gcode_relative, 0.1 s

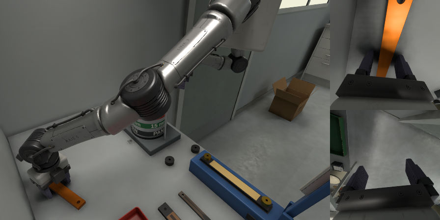R 239 -141 67, 0 0 -100, 0 -100 0, 94. L 452 640 15, 0 0 -100, -21 -98 0, 54. Base. Camera 25 907 593, 24 -79 -56, -94 -33 6

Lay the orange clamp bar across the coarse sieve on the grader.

T2 G91 G1 X0.0 Y0.0 Z0.0 A0.0 B0.0 C0.0 S14.3
